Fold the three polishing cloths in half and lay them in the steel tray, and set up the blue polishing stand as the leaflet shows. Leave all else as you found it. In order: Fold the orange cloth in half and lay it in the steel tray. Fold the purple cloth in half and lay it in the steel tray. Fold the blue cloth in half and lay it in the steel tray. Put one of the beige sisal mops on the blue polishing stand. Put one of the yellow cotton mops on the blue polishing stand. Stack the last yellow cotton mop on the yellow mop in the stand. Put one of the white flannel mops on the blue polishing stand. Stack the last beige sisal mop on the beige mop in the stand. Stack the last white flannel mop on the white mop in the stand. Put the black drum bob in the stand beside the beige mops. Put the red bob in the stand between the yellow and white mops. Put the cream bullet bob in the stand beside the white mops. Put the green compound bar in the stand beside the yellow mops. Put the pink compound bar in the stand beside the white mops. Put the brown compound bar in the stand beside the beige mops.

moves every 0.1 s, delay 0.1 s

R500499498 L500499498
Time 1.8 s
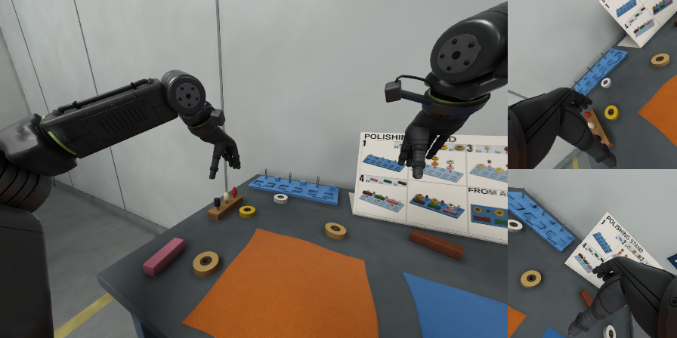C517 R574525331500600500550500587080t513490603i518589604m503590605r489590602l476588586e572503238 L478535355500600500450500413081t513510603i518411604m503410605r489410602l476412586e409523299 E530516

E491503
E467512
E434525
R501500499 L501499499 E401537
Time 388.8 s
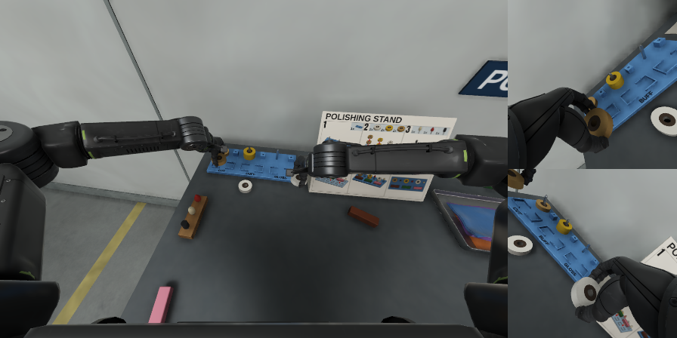C548 R533610338500600500499500600045t513509605i520567605m506567605r491536547l481535542e603547290 L464610360501600500486500401045t513489605i520432605m505431605r492464547l482465543e400549294 E500548

R486500558502500502500e469501523 L494500539502498499500
R488500558 L497500539502498499500
R490501558 L498502538503498499500
R490502559503500501500 L498503539503499498500
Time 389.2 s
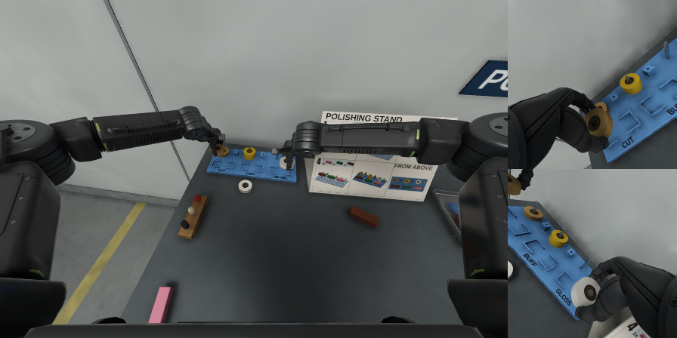C548 R526611358499600500498500600045t513509605i520567605m506567605r491536547l481535542e591546298 L461611373502600501488501401045t513489605i520432605m505431605r492464547l482465543e405550297 E500548

R492506555 L498507537e527510514
R494511549 L499511535502499499500
R498515539 L501514529
R501517529 L502516522t500488498m501505499
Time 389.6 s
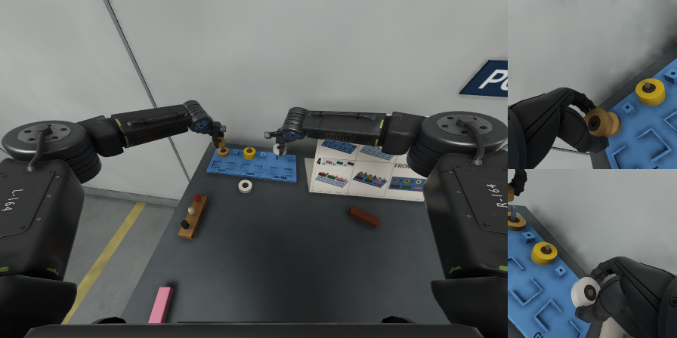C548 R522613377498600501498499600045t513509605i520567605m506567605r491536547l481535542e579550304 L460613387504600502489503401045t513489605i520432605m505431605r492464547l482465543e413554302 E500548

R503514518e484511506 L502513514
hold
R503503502 L501502501
hold
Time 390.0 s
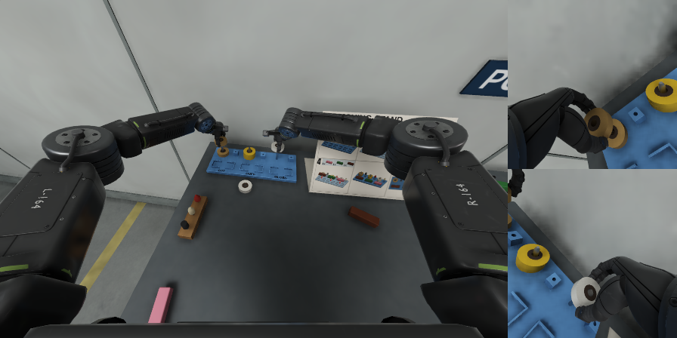C548 R521618385498600502498498600045t513509605i520567605m506567605r491536547l481535542e573554306 L460618393504600503490504401045t512489604i520432605m506431605r492464547l482465543e419558304 E500548

Lt501488499i499507499
hold
hold
Li499506500
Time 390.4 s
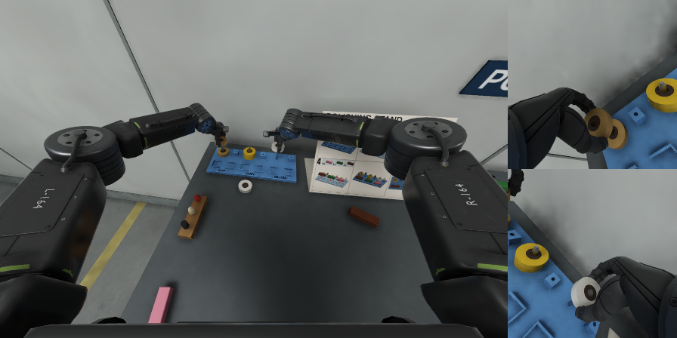C548 R522618385498600503498497600045t513509605i520567605m506567605r491536547l481535542e573554307 L460618393503600504490504401045t512489604i520432605m506431605r492464547l482465543e420558304 E500548

R502499498 L502499498
hold
hold
hold
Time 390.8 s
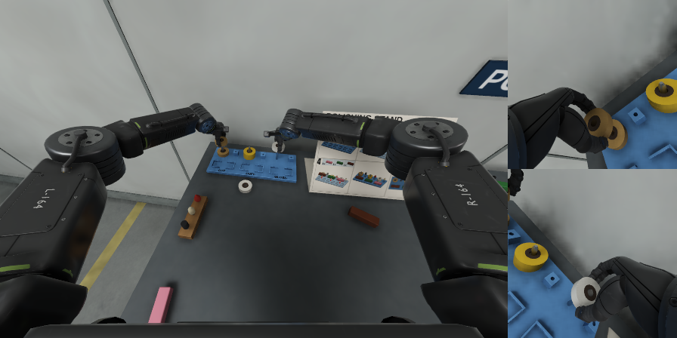C548 R522618385498600503498497600045t513509605i520567605m506567605r491536547l481535542e574554306 L461618393503600504490504401045t512489604i519432606m506431605r492464547l482465543e420558304 E500548

hold
R500502499 L500502498
R500506499 L500505498
R501510499 L500508499
R501513498 L500509499
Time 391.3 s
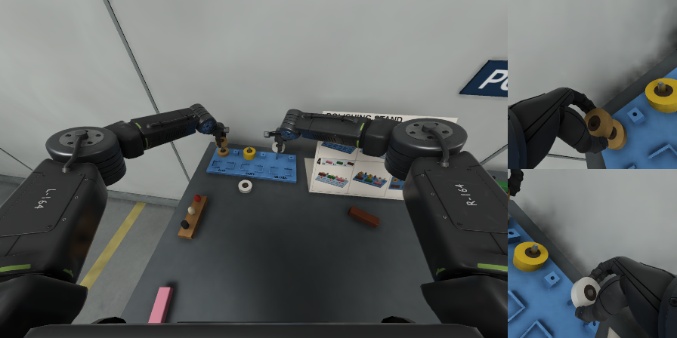C548 R522619385498600503498497600045t513509605i520567605m506567605r491536547l481535542e573555306 L461619393503600504490504401045t512489604i519432606m506431605r492464547l482465543e420559304 E500548

R501514498 L500510499
R500515498 L500510498
R500515499 L500511498
R500515499 L500510498t502488499
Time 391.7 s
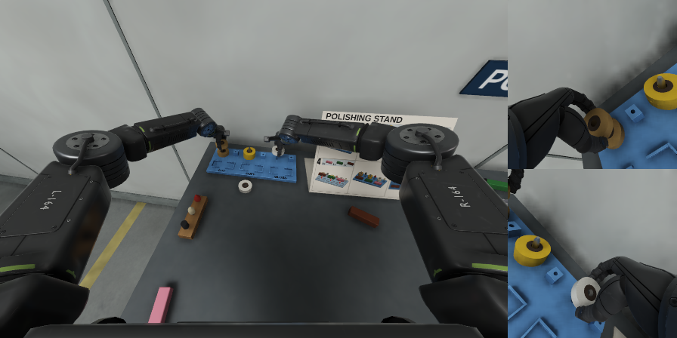C548 R522624385498600503498497600045t513509605i520567605m506567605r491536547l481535542e573558307 L461623394503600504490504401045t512489604i519432606m506431605r492464547l482465543e421561304 E500548

R500515499 L500510498
R500515498 L500510498
R500513498 L500510498
R500512498 L500509498
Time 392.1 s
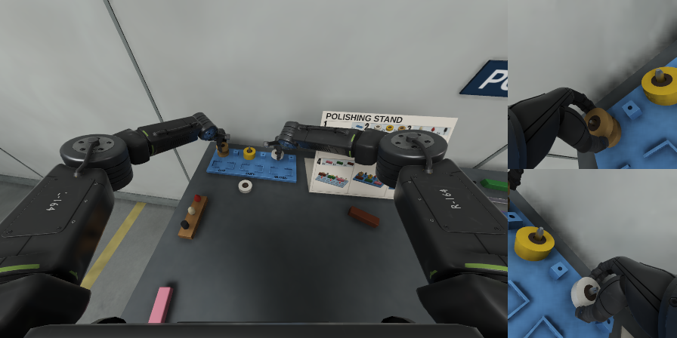C548 R522629385498600503498497600045t513509605i520567605m506567605r491536547l481535542e572561307 L461627393503600504490504401045t513489604i519432606m506431605r492464547l482465543e422563304 E500548

R500509499 L500506498
R500507499 L500504498
L500502498
hold
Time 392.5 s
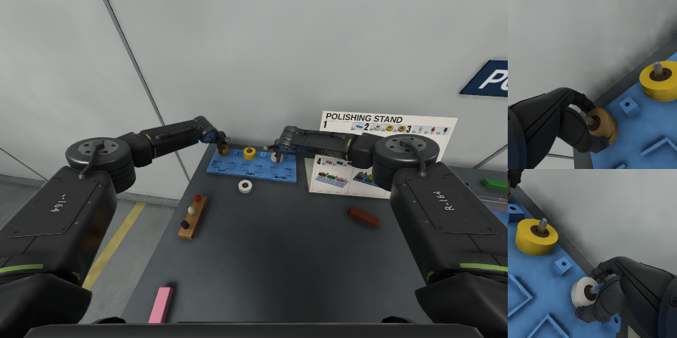C548 R522633385498600503498497600045t513509605i520567605m506567605r491536547l481535542e571563307 L461630393503600504490504401045t513489604i519432606m506431605r492464547l482465543e422565304 E500548

hold
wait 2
Rt500508499i499497500m500495499 Lt501491499i500505499m499504500
Rt500503500i500499500m500498500 Lt500497500i500502500m500501500
Rt500499500i500501500m500501500 Lt500501500i500499500m500499500
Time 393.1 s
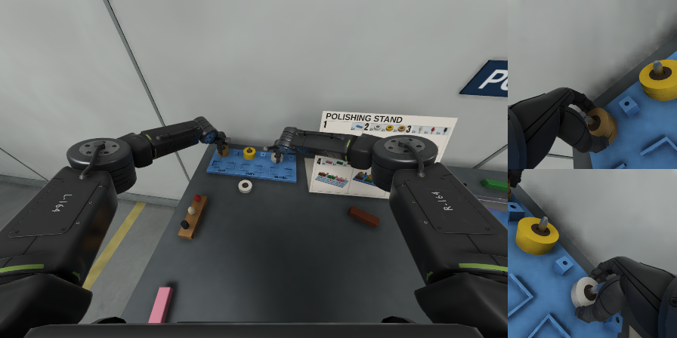C548 R522634385498600503498497600045t513509605i520567605m506567605r491536547l481535542e571564307 L461630393503600504490504401045t513489604i519432606m506431605r492464547l482465543e422565305 E500548

Rt500499500i500501500 Lt500501500i500499500
Rt500499500i500502500m500502500 Lt500502500i500498500m500498500
Rt500498500i500502500m500502500 Lt500502500i500498500m500498500
Rt500495500i500506500m500507500r500499501l500500501 Lt500506500i500494500m500494500r500501501l500500501
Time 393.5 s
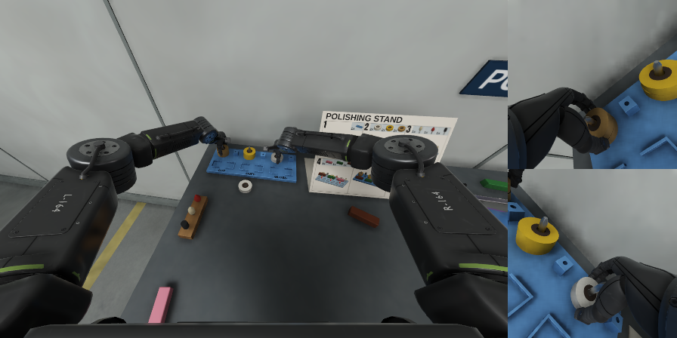C548 R522634385498600503498497600049t513507605i520569605m506569605r491536547l481535542e571564307 L461630393503600504490504401049t513491605i520430606m506429605r492464547l482465543e422565305 E500548

Rt500492500i500509500m500510500r500500503l501498502 Lt500509500i500492500m500492500l500502502
Rt500495500m500508500r500498505l500499503 Lt500507500m500494500r500502505l500501504
Rr500499503l501498505 Lr500501504l500501503
Rt499500500r500498503
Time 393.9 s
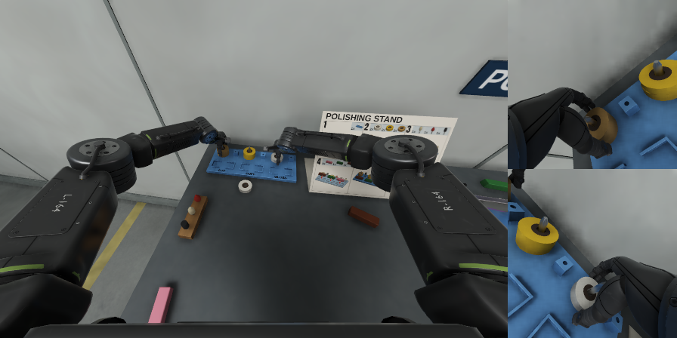C548 R522634385498600503498497600065t513500605i520577605m506578606r492535550l482534544e571564307 L461630393503600504490504401065t513499605i520422606m506422605r492465549l482467545e422565305 E500548

Rr500499503l500500503 Lr500500502l500500501
Rl500500501 Ll500500501
Rl500500501 Lr500500502
Rr500500501l501500501 Lr500500502l501500501
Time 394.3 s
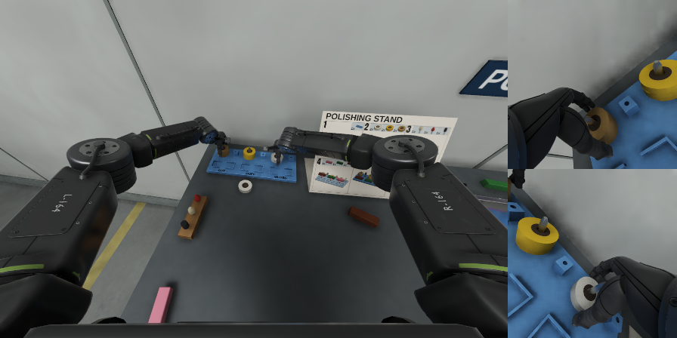C548 R522634385498600503498497600066t512500605i520578605m506579606r492533554l482533549e571564307 L461630393503600504490504401066t513500605i520421606m506421605r492466553l481467547e422565305 E500548

Rr500500501 Ll501500501
Lr500500502l500500501
Rl500500501 Ll500500501
R500499498 Ll500500501
hold
Ll500500501
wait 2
R500489498e499491501 L501490498
R500477498 L500480498
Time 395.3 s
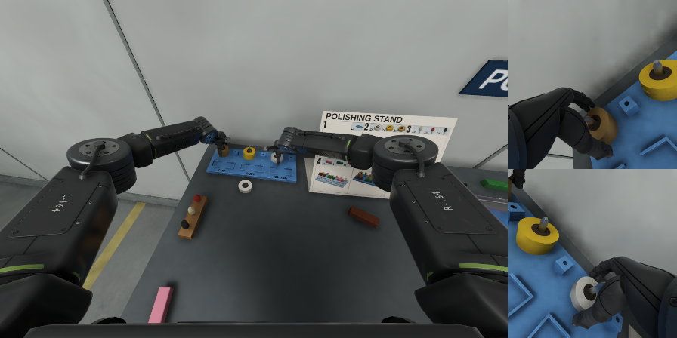C548 R522634385498600503498497600066t512500605i520578605m506579606r492533555l482533550e571564307 L461630393503600504490504401066t513500605i520421606m506421605r492466555l482467550e422565305 E500548

R498462496 L499466495
R495455493500499500500 L497459490500501500500e485475497
R489458486500496500500 L495463478499504500500
R483469479499493499500 L491472467499508501500
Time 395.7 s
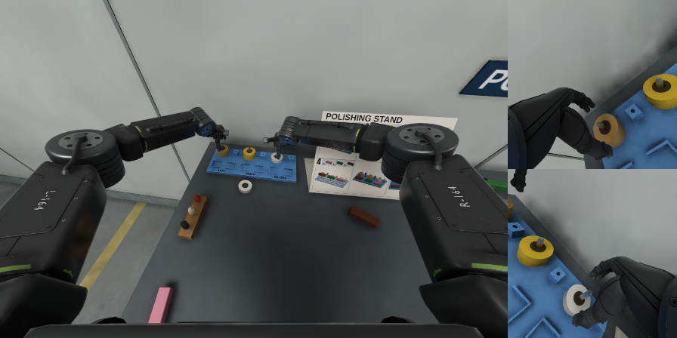C548 R521622384498600503498497600066t512500605i520578605m506579605r492533555l482533550e573557306 L460619392503600504489504401066t513500605i520421606m506421605r492466555l482467550e419559304 E500548

R477482473499491499500 L488483456498511501500
R474491470499490499500e501490499 L485490449498513501500
R473496468499490499500 L485494446498514501500
R473498467498490500500 L485495444498514502500e459491470
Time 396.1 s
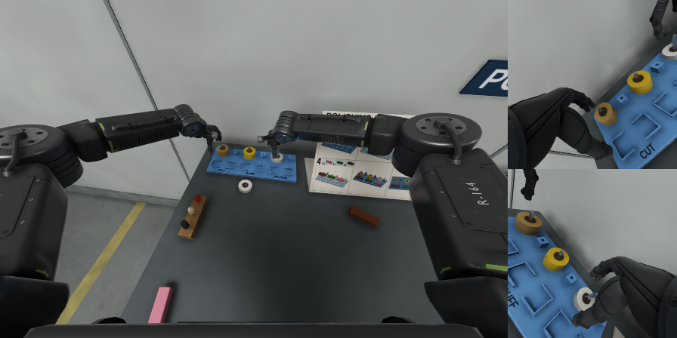C548 R514615375499600502487498599066t512500605i520578605m506579605r492533555l482533550e575551306 L456613377502600503477503403066t513500605i520421606m506421605r492466555l482467550e405553297 E500548

R475498469498490500500 L485496444498513502500
R477499471499490500500 L485496444498513502500
R479500474499490499500 L487497444498514501500
R480501476499492499500 L488497444498514501500
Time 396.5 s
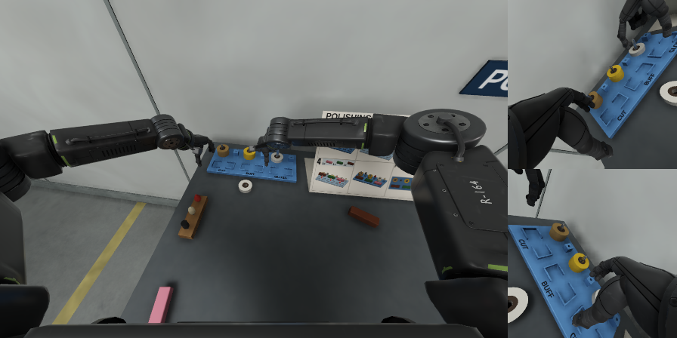C548 R505615365499600501476499597066t512500605i520578605m506579605r492533555l482533550e575550306 L451611359500600502462502408066t513500605i520421606m506421605r492466555l482467550e391550286 E500548

R481502478499494500500 L490498443498515500500
R481503479500496500500 L491499443498515500500e474500463
R481505480500496500500 L493500442499516500500e477500463
R482506480500496500500 L493500443499516500500
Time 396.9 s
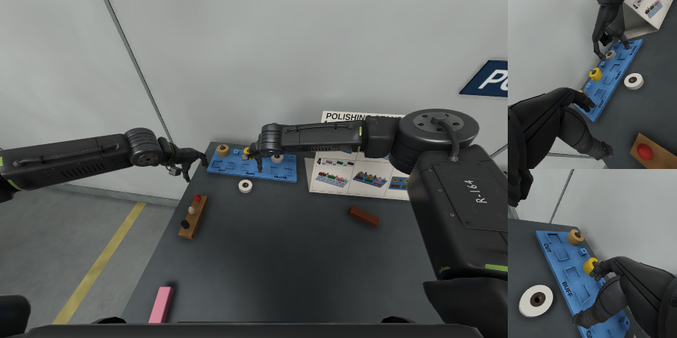C548 R498616358500600501469500595066t512500605i520578605m506579605r492533555l482533550e574550307 L448611340500600501446501416066t513500605i520421606m506421605r492466555l482467550e381551273 E500548

R485506483 L493500443499516500500
R487506485500497501500 L493501444499516500500
R488507487500497501500 L495501447499517500500
R489509488500496500500 L496503452499517500500
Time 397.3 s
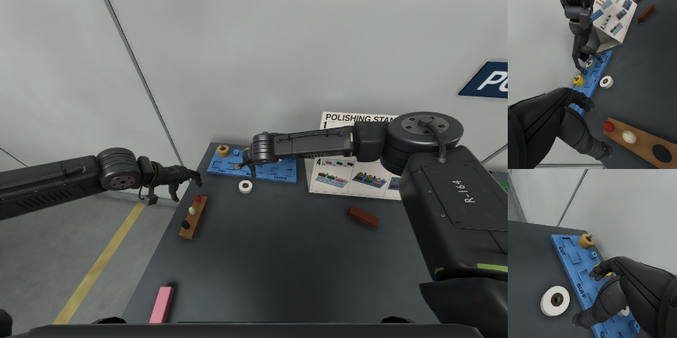C548 R493619352500600500465500594066t512500605i520578605m506579605r492533555l482533550e571552308 L445612321500600501431501427066t513500605i520421606m506421605r492466555l482467550e373553259 E500548

R490514489 L497508458499512500500
R492519490 L497515463
R494522493e491512502 L499519472
R497521496 L500518481499501500500
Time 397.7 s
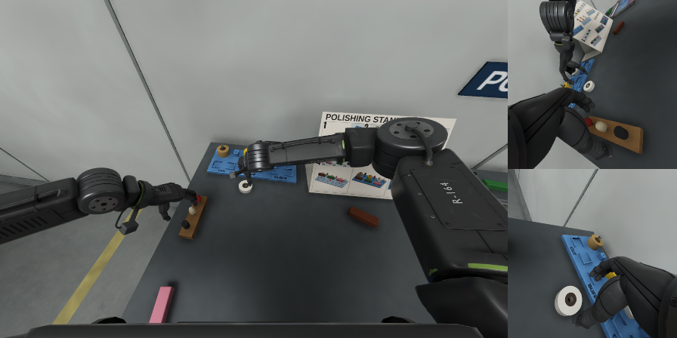C548 R489624349500600500462500593066t512500605i520578605m506579605r492533555l482533550e568555309 L444615307500600501423501437066t513500605i520421606m506421605r492466555l482467550e370555247 E500548

R499514498 L501512490
hold
R501502499 L501502498
hold
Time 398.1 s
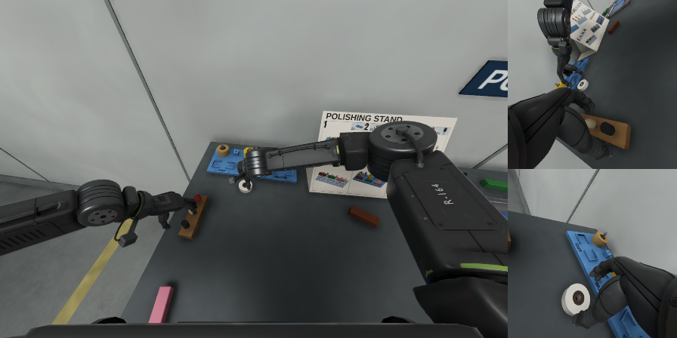C548 R488628348500600500462500593066t512500605i520578605m506579605r492533555l482533550e566557309 L444618303500600500422500437066t513500605i520421606m506421605r492466555l482467550e370556244 E500548

hold
R501499499
hold
R502499499
hold
R502499500
hold
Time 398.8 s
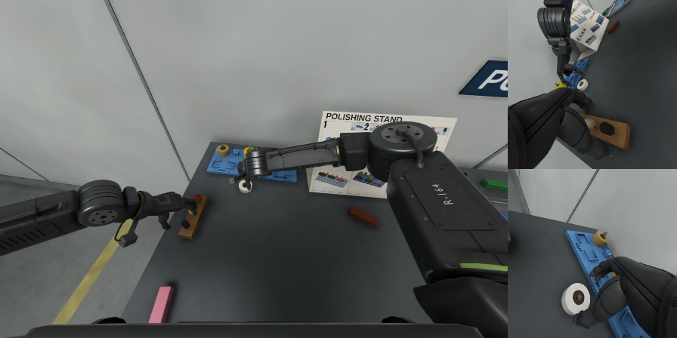C548 R489628348500600500462500593066t512500605i520578605m506579605r492533555l482533550e567557309 L444619303500600500422500437066t513500605i520421606m506421605r492466555l482467550e370556244 E500548

hold
hold
R501501499 L501501500t500497500i500501500m500503500
R501504499 L501504500t500492500i500507500m500508500
R501507499 L501507499t500488500i500511500m500512500
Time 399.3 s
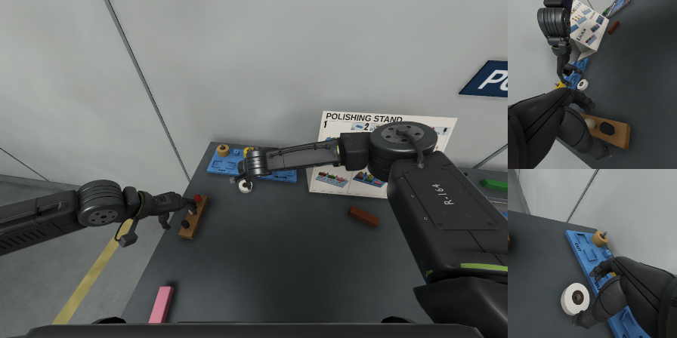C548 R489628348500600500462500593066t512500605i520578605m506579605r492533555l482533550e567557309 L444619304500600500422500437066t513500605i520421606m506422605r492466555l482467550e370556244 E500548

R501509499 L502509499t500488500i500510500m500512500
R501510499 L502510499t500490500i500510500m500505500
R501511499 L501510499t500497500i500505500m500505500
R501511499 L501510499t499498500i500504500
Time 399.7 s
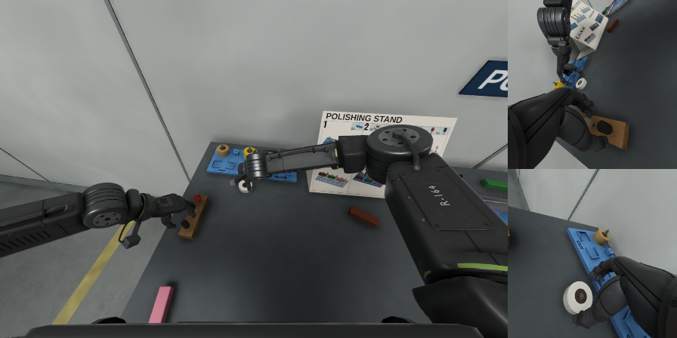C548 R489631348500600500462500593066t512500605i520578605m506579605r492533555l482533550e566559309 L444622304500600500422500437040t513487605i520433606m506434606r492466555l482467550e370557245 E500548

R501511499 L501510499t500498499i500502499m500503499
R501510499 L501510499t500491499i500505499m499505499r500500498l501500499
R501509499 L501509499t500499500i500501500m499500500r500501500l501500500
R501507499 L501506499i500499500m500499500r500500501
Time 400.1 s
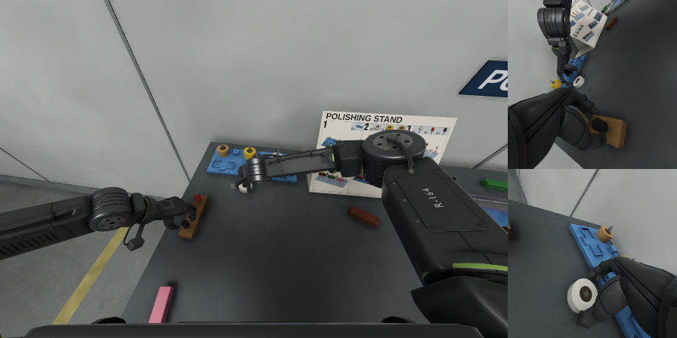C548 R489635348500600500462500593066t512500605i520578605m506579605r492533555l482533550e566562309 L444626304500600500422500437032t513483604i520439605m505438605r492466555l482467550e370558246 E500548

R501505499 L501504499r500500501
L501502499
R500501499 L501501499
hold
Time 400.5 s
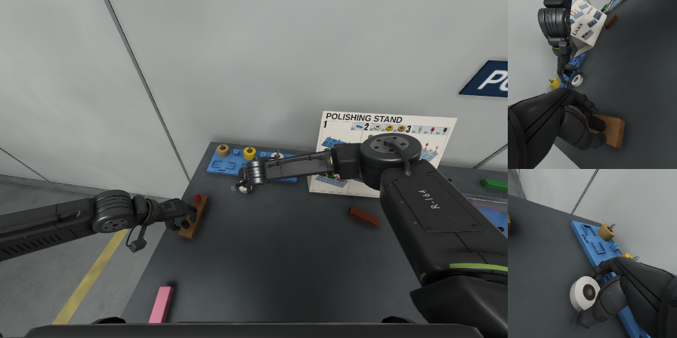C548 R489638349500600500462500593066t512500605i520578605m506579605r492533555l482533550e565564309 L444628304500600500422500437033t513483604i520438605m505438605r492466556l483467550e370558247 E500548

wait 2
Rt500502500i500497500m500497500 Lt500497500i500502500m500502500
Rt500508500i500491500m500492500 Lt500491500i500507500m500508500
Rt500511500i500489500m500488500 Lt500488500i500511500m500511500
Rt500502500i500499500m500499500 Lt500489500i500511500m500511500
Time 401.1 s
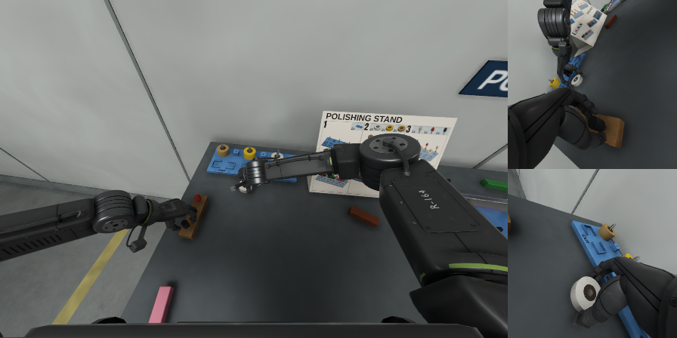C548 R488638349500600500462500593060t512502605i520575605m506576606r492533555l482533550e565564309 L444628304500600500422500437028t513481605i520440605m505440605r492466556l483467550e370558247 E500548

Rt500508500i500497500m499497499r500501499l500500499 Lt500497499i500501500m500501500
Rt501514499i499494500m499495499r500500497l501500498 Lt501492497i499502499m500502499r500500498l500500499
Rt501517498i499491499m500492498 Lt502485494i499504498m499504497l500500498
Ri499491499m500493499r500500498l501500498 Lt502485495i499507498m499507497r500500497
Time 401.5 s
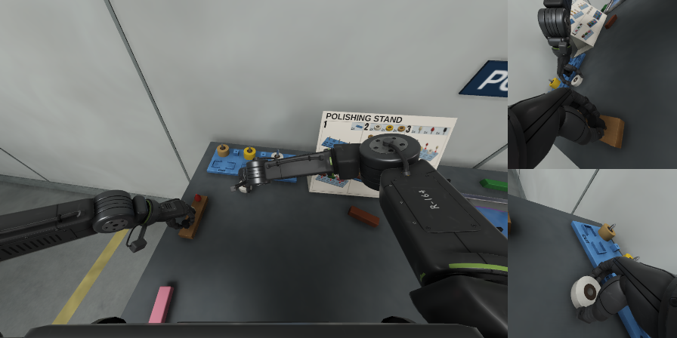C548 R488638349500600500462500593048t512510605i520570605m505571605r492534554l482533549e565564309 L444628304500600500422500437015t513474604i520446605m506446605r492466555l483467550e370558247 E500548

Rt501516498i499489499m500491499r500500498l500500498 Li499509498m500508497l500500498
Rm500491499r500500498 Lt501488496i499509497r500500498l500500498
Rr500500498l500500498 Lr500500498
Rr500500498 Lt501487496r500500498l501500498
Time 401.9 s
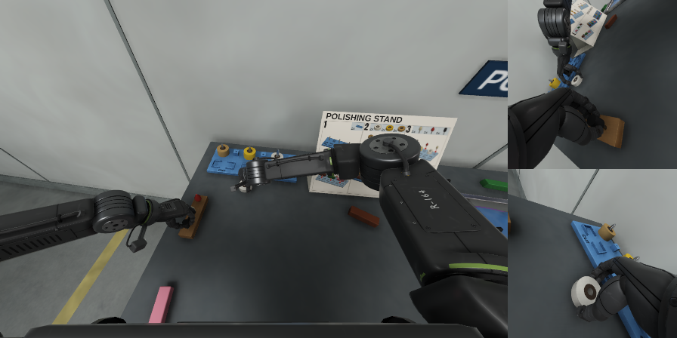C548 R488638349500600500462500593044t513511605i520568605m505568605r492533551l482533547e565564309 L444628304500600500422500437012t513472604i520446605m505447605r492466552l482467547e370558247 E500548

hold
Rt500513498i500493499m500495499r500501498l500501498 Li499507498m499506497r500500498l500499498
Rt500511498i500494499m500496499
Rt500510499i500495500
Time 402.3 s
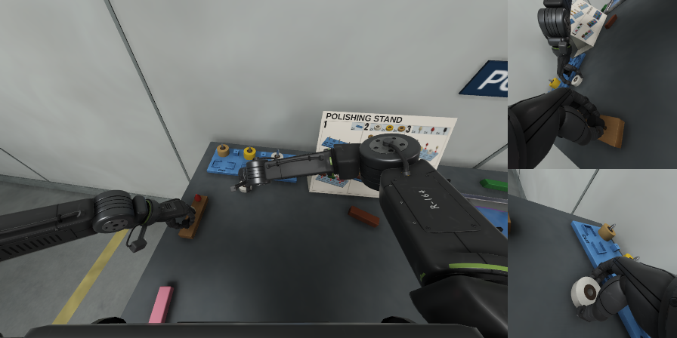C548 R488638349500600500462500593044t512511605i520567605m505568605r492534549l482533545e565564309 L444628304500600500422500437012t513473604i520447605m506448605r492467550l483467545e370558247 E500548

R501499499t501509499m500497500r500501499l500501499 L501499499r500499498l500499499
R501496499i499496500l500501499 L501496499
R501493499e499494501 L501493499
R501489499i499494499m500496499r499501499e500492501 L501489499
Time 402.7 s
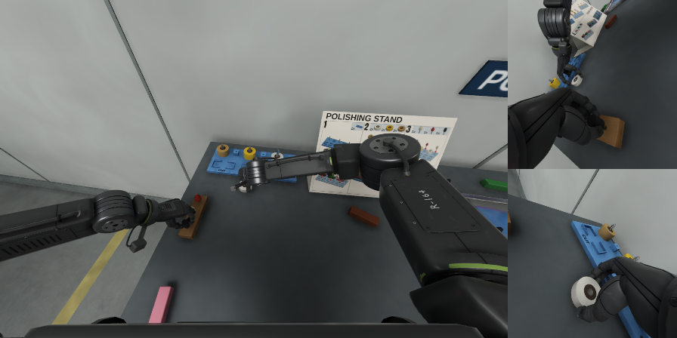C548 R488638349500600500462500593045t512511604i520568606m505568605r492535548l482535543e565564309 L444628304500600500422500437012t513472604i520447605m505448604r492466548l482465544e370558247 E500548

R501486499t501510499m500495499e500491501 L501487498t500486495m500506498r499499499l500500499
R501484499t501511499e503490500 L501485498
R501484499e503491500 L501484499
R501487499e502492500 L501487499
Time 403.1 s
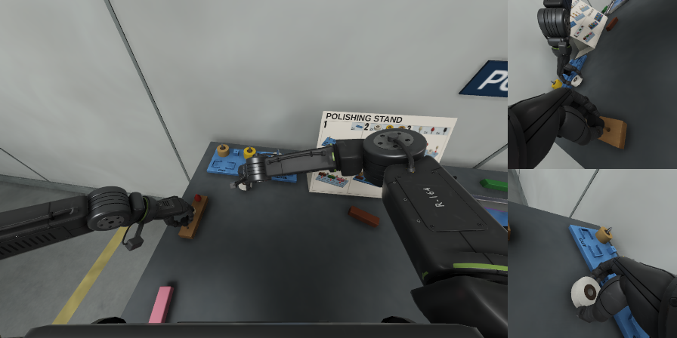C548 R488634349500600500462500593045t512510604i520568605m505568605r491536547l482535543e566561309 L444624304500600500422500437012t512472604i520447605m505447605r491465547l482465543e370557245 E500548

R501489499e502493500 L502489500
R501483499e503488500 L506485502
R502476500 L510480505e501495512
R505467503 L517474514500497500500e504491524
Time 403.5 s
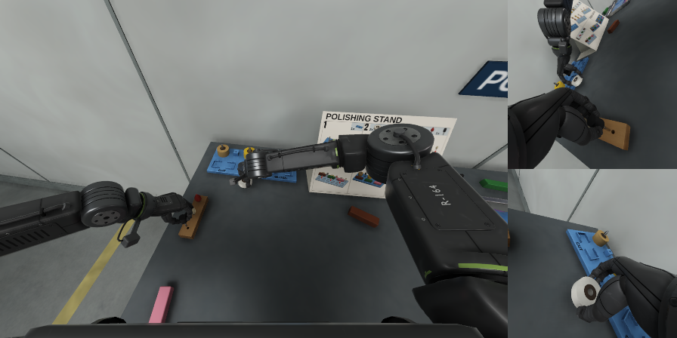C548 R488629348500600500462500593045t512510604i520568605m505568605r491536547l482535543e566558309 L444619304500600500422500437012t512472604i520447605m505447605r491465547l482465543e370557245 E500548

R510464508500501500500 L521473524500493500500e510486535
R518469516500505501500 L524476535500488500500
R526478524500510501500 L525481543500485500500t502487496i498507498r500499500
R532486531501513501500 L525485548501484500500
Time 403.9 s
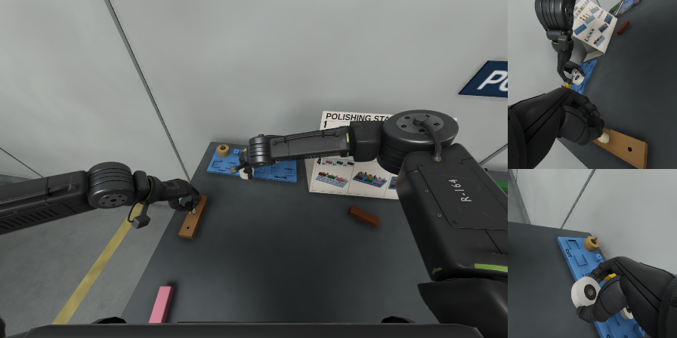C548 R491618351500600500464500593045t512510604i520568605m505568605r491536547l482535543e570551308 L451611312500600500427500432012t512472604i520447605m505447605r491465547l482465543e372553255 E500548

R536489535501514501500 L524489550501484500500
R536491534501513501500 L522492552501484500500
R534493532501512501500 L520496553501484500500
R529494527501510501500e505498498 L518497554501485500500e533495542
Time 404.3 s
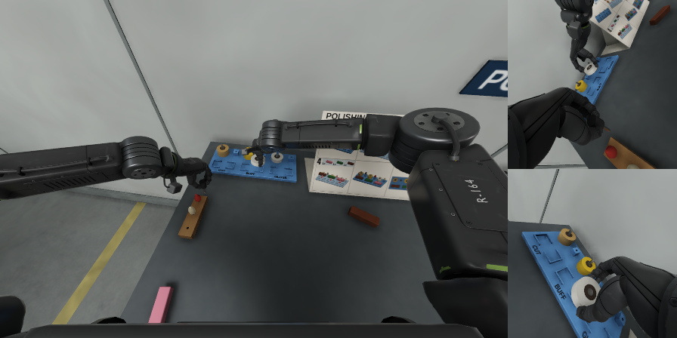C548 R502614363499600501479499598045t512510604i520568605m505568605r491536547l482535543e574550307 L458606329500600499441499419012t512472604i520447605m505448605r491464547l482465543e380549273 E500548

R524495522501509500500 L517499554501487500500e533495538
R519496517501508500500 L516499554501488500500
R516497514501507500500 L516499555501488500500
R513497512501507501500 L515499555501488500500
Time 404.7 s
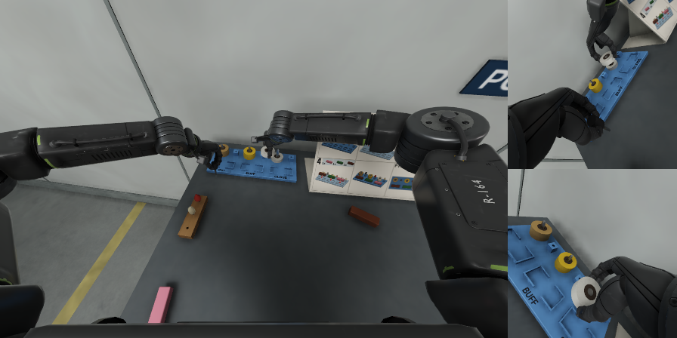C548 R511612372498600502490498600045t512510604i520568605m505568605r491536547l482535543e575549306 L464606348500600499455499411012t512472604i520447605m505448605r491464547l482465543e391547286 E500548

R512498510501506501500 L516500555501488500500
R510499509501504500500 L516500555502488500500e544502529
R510501509 L516501554502488500500
R512504512501501500500 L515504552502489500500
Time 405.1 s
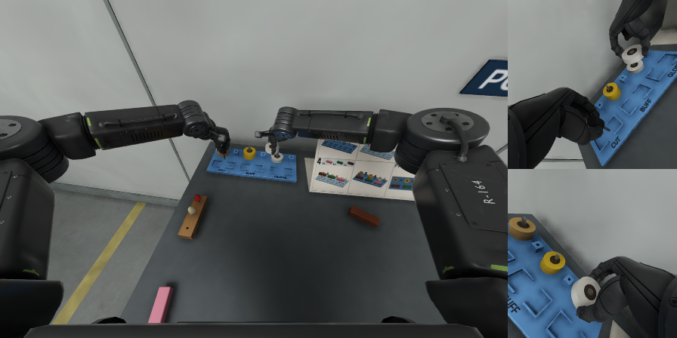C548 R515611376497600503497497600045t512510604i520568605m505568605r491536547l482535543e576549306 L469606367500600499468499405012t512472604i520447605m505448605r491464547l482465543e405548297 E500548

R514507514 L514508548501490500500
R515509515 L512517541501493500500
R513511514 L510525532
R510511512 L507527522
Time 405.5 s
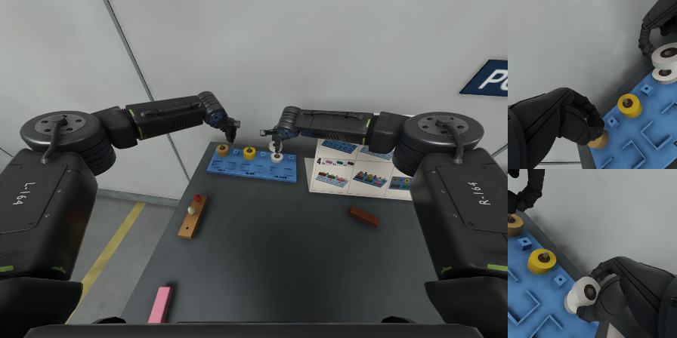C548 R519614381497600503498497600045t512510604i520568605m505568605r491536547l482535543e575551306 L474608385501600499479499402012t512472604i520447605m505448605r491464547l482465543e421551305 E500548

R508510509 L504523514
L501515507
R502502501
hold
